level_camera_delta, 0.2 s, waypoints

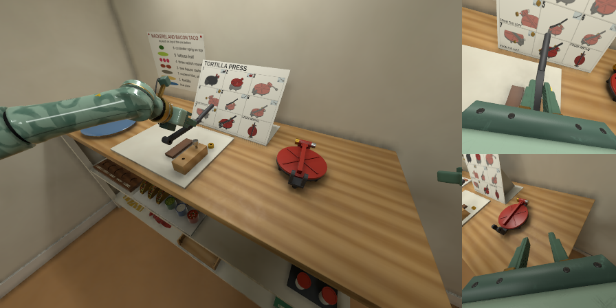R 425 221 205, -16 60 78, 98 0 20, 38. L -143 274 506, 38 63 68, 88 0 -48, 15. Base. Head 11 40. Camera 405, 0 64 77, 100 0 0

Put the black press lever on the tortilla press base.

R500500500 L553482489500500498485 B500500500 E499500
